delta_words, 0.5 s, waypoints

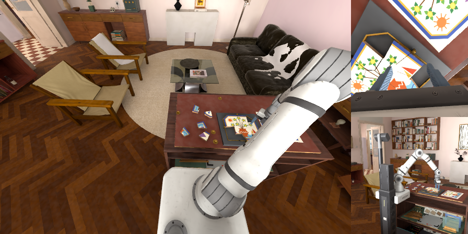R 536 632 420, 0 100 0, 66 0 -75, 76. Base. Head 3 52. Camera 1530, 0 78 62, 100 0 0

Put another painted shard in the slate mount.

R left 135 up 8 near 10 cw 31 close 11 B500500500
